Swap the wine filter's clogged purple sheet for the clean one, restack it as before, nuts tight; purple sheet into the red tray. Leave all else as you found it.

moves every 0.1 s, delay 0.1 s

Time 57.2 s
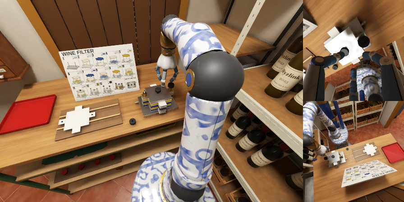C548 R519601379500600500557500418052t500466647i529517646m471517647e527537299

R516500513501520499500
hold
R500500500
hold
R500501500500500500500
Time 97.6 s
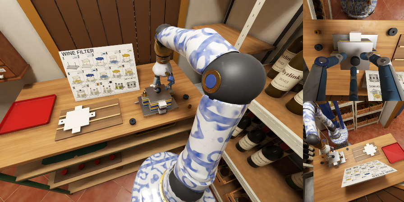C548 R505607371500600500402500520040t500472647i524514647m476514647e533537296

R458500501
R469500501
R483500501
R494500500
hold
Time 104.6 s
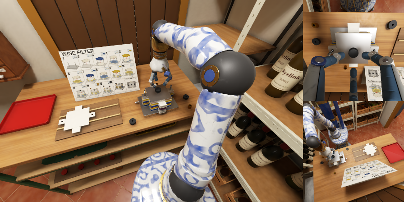C548 R507608377499600501402498520049t500467646i528516646m472516646e537539301

R500529499t500507500i493496500m506496500
R500519499t500511500i490494500m509495500
R500509500t500511500i490494500m509495500
Rt500511500i490494500m510495500
Rt500510500i496497500m510495500
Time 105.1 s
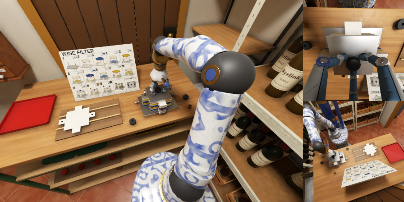C548 R507619377498600501402497520029t500478646i519511647m480512646e537539302

Rt500503498i494496497m505497498
Rt500510494i484490490m514491491
Rt500518489i475485482m523486483
Rt500520489i475485482m524486483
Rt500518491i476486484m523487485
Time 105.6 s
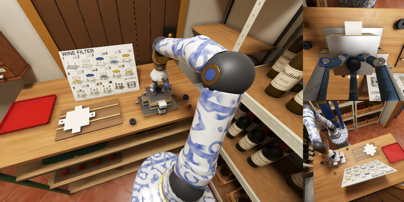C548 R507619376498600501402498520022t500481645i516510646m483510646e537540302

R500494500
R500485500m522487486
R500474500
R500464500
R504462505500501500500
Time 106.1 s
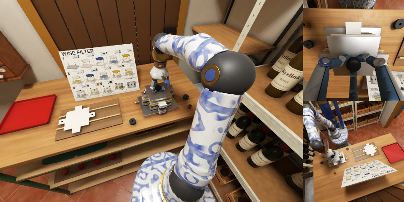C548 R507614376498600501402498520022t500481645i516509645m483510645e537539301

R510465514500504500500e505505511
R519474527500507500500
R526486538500509500500
R530495545500509499500
R532499547500510499500
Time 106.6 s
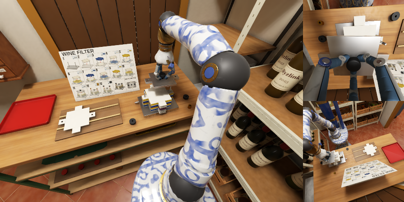C548 R515600389498600500405498530022t500481645i516509645m483509645e540546313

R533499547500510499500
R532499547501510499500i478486485
R530506542501510499500
R527518534500510499500
R522530527500509499500
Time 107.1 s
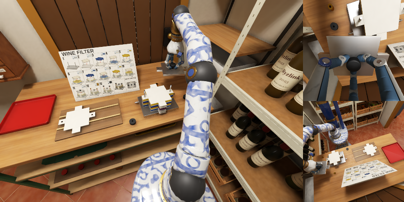C548 R532601412499600500412499547022t500481645i516509645m483509645e536569337

R514543524501509499500
R509551519501510499500
R506553511500510499500
R503552505500509500500
R501549501501508500500
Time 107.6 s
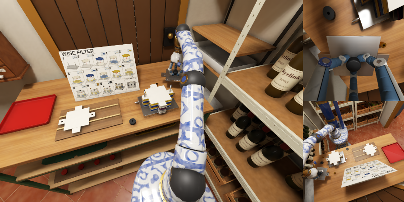C548 R538626421500600499421501561022t500481645i516509645m483510645e540577341

R500539499501506500500
R500525499e510502499
R500513499t500509496i488492494m512493494e506502500
R500506499t500501500i499500500m501500500e503501500
Rt500499500i501500500m499500500
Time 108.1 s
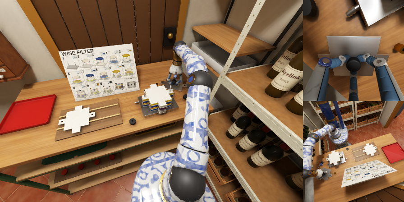C548 R538642422500600500425500566022t500481645i516509645m483509645e544577341

Rt500498500i501501500m499501500
Rt500498500i502501500m499501500
Rt500497500i502501500m498501500
Rt500490501i510506501m491505501
Rt500487501i513507501m489507501
Rt500487501i514507501m488507501
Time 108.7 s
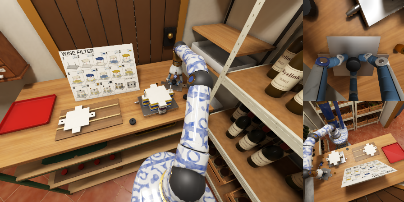C548 R538642422500600500425500566039t500471646i523514646m477513646e544577341

Rt500490501i511506501m490506501
R500497500t500494500
R500490500t500502500i498499500m502499500
R500478500500499500500t500514496i484491495m516491495
R500468500500498500500t500521494i474485490m525486490
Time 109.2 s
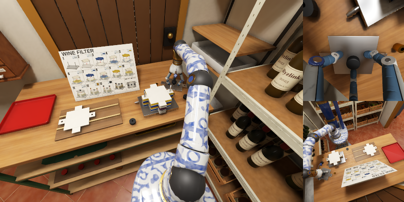C548 R538637422500600500425500566049t500467646i528516646m473516646e543576340

R499460499500495500500t500510498i485491496m515492496
R498454498499492500500t500478507i517510508m482510508
R494450493499490500500t500449507i546527510m452528510
R490452487499489500500t500447502i551530504m446531504
R485459479499489501500i540523497m461523497
